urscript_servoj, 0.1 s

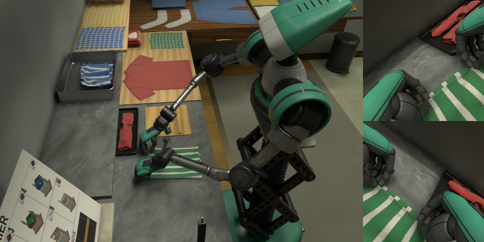R joints 52 35 -81 78 32 -37 59, 564 -114 15, 0 16 -99, 99 12 2, 0, tips 16 43 122, 21 57 124, 4 57 124, -13 55 122, -27 56 109. L joints 34 12 -45 67 23 -46 26, 577 25 15, -2 -16 -99, -97 23 -2, 1, tips 16 -43 121, 21 -57 124, 4 -61 124, -13 -58 121, -28 -60 109. Torso joints 352. Base. Camera 489 1017 1210, -6 -75 -66, -100 8 0
servoj([0.9074, 0.6191, -1.4071, 1.3582, 0.5521, -0.6445, 1.0382]) # right
rq_move(255) # right
set_thumb([0.016, 0.043, 0.122]) # right
set_index([0.021, 0.057, 0.124]) # right
set_middle([0.004, 0.057, 0.124]) # right
set_ring([-0.013, 0.055, 0.122]) # right
set_little([-0.027, 0.056, 0.109]) # right
servoj([0.6008, 0.2144, -0.7843, 1.1701, 0.3988, -0.8027, 0.4621]) # left
rq_move(252) # left
set_thumb([0.016, -0.043, 0.121]) # left
set_index([0.021, -0.057, 0.124]) # left
set_middle([0.004, -0.061, 0.124]) # left
set_ring([-0.013, -0.058, 0.121]) # left
set_little([-0.028, -0.060, 0.109]) # left
set_torso([0.352])
set_base([0.000, 0.000, 0.0000])

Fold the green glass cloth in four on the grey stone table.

servoj([0.9036, 0.6162, -1.4104, 1.3490, 0.5592, -0.6405, 1.0358]) # right
set_thumb([0.016, 0.049, 0.120]) # right
set_index([0.021, 0.051, 0.122]) # right
set_middle([0.004, 0.055, 0.123]) # right
set_ring([-0.013, 0.054, 0.122]) # right
set_little([-0.027, 0.055, 0.109]) # right
servoj([0.6010, 0.2121, -0.7849, 1.1614, 0.4024, -0.8024, 0.4606]) # left
rq_move(255) # left
set_thumb([0.017, -0.048, 0.120]) # left
set_index([0.021, -0.053, 0.123]) # left
set_middle([0.004, -0.058, 0.124]) # left
set_ring([-0.013, -0.057, 0.121]) # left
set_little([-0.028, -0.058, 0.109]) # left
set_base([0.000, 0.000, -0.0002])
